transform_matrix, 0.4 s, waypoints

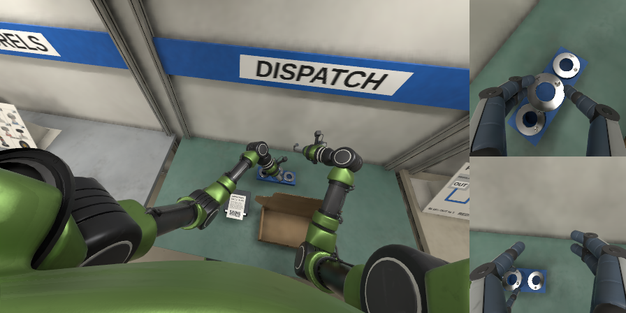R 601 -233 1114, 75 0 -67, 13 -98 14, 72, tips 0 -45 146, 12 44 146, -12 44 147. L 535 -141 943, 35 -44 -83, -86 -50 -10, 47, tips 0 32 144, 12 -28 146, -12 -37 147. Base. Camera 100 11 1779, 49 10 -86, 19 -98 0
right matrix: 0.654 0.126 0.746 0.601 0.191 -0.982 -0.001 -0.233 0.732 0.143 -0.666 1.114; gripper: 0.072; thumb: 0.000 -0.045 0.146; index: 0.012 0.044 0.146; middle: -0.012 0.044 0.147
left matrix: 0.370 -0.862 0.347 0.535 -0.748 -0.498 -0.438 -0.141 0.551 -0.098 -0.829 0.943; gripper: 0.047; thumb: 0.000 0.032 0.144; index: 0.012 -0.028 0.146; middle: -0.012 -0.037 0.147
base: 0.000 0.000 0.000

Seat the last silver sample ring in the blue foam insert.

right middle: -0.012 0.045 0.147
left matrix: 0.370 -0.861 0.347 0.533 -0.748 -0.498 -0.438 -0.144 0.550 -0.098 -0.829 0.924; gripper: 0.032; thumb: 0.000 0.000 0.132; index: 0.012 -0.005 0.138; middle: -0.012 -0.004 0.137
